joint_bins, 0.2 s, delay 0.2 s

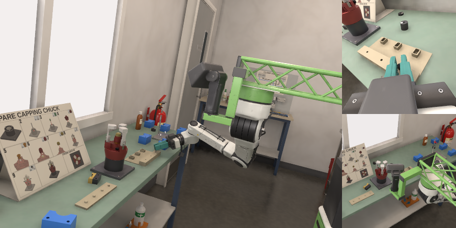R joints 99 54 -75 91 114 -65 -65, 783 -330 54, 72 61 -34, 65 -76 0, 11. Torso joints 400. Base. Camera 296 1124 564, 28 -94 -20, -93 -32 17

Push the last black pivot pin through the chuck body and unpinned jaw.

128 129 129 130 128 128 130 1 128 128 128 128
